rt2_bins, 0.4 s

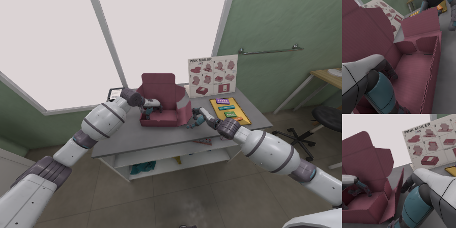R 646 -193 55, 27 72 -64, 96 -27 10, 61, tips 21 3 153, 20 114 155, 9 55 93. L 742 29 22, 0 0 -100, -60 80 0, 59, tips 21 -3 153, 21 -112 154, 9 -54 93. Base. Head -8 49. Camera 198 -11 636, 66 -9 -75, -14 -99 0

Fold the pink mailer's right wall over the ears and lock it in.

0 134 158 144 117 89 106 127 128 128 128 129 128 128 128 128 128 128 128 128 128 128 128 126 128 128 128 128 128 128 128 128 128 128 128 128 128 128
